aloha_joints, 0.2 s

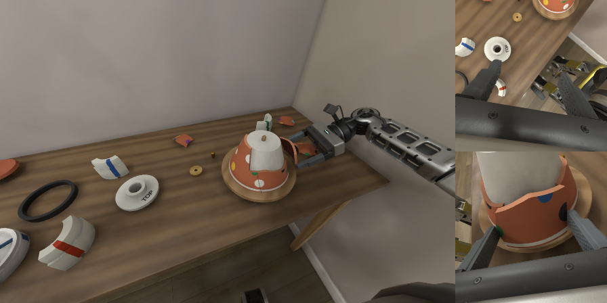R joints 32 63 -32 83 -51 83 -84, 429 -276 88, 0 89 -46, 100 -3 -4, 95. L joints 103 66 -32 122 -49 109 22, 255 221 406, 31 -44 -85, -82 -57 0, 79. Torso joints 415. Base. Head -10 44. Camera 121 -14 432, 71 -13 -69, -17 -98 0
[1.804, 1.151, -0.563, 2.124, -0.847, 1.910, 0.389, 0.72, 0.551, 1.096, -0.561, 1.456, -0.888, 1.440, -1.463, 0.86, 0.415, 0.000, 0.000, 0.000, -0.175, 0.768]

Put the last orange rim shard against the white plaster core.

[1.804, 1.151, -0.563, 2.124, -0.847, 1.910, 0.389, 0.72, 0.539, 1.074, -0.573, 1.479, -0.907, 1.403, -1.455, 0.83, 0.416, 0.000, 0.000, 0.000, -0.175, 0.767]
